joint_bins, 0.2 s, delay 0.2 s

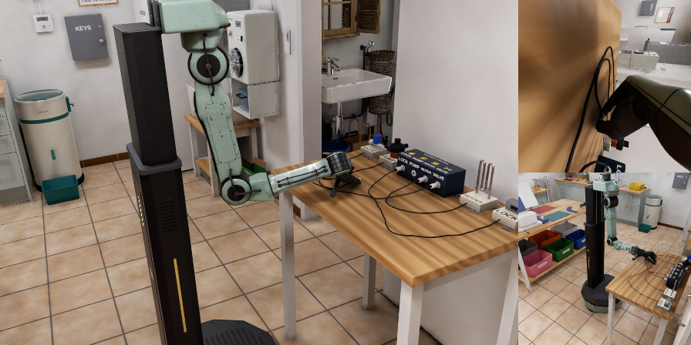R joints 18 1 103 57 -78 -132, 609 25 16, 81 10 -58, -11 99 2, 3, tips 19 40 148, 21 71 150, 8 53 80, -13 49 72. Torso joints 663. Base. Camera -312 -1353 753, 34 86 -39, 92 -39 -5

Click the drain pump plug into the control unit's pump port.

130 134 138 126 120 141 0 128 128 128 128 128 128 128 128 128 128 128 128 128 128 128 128
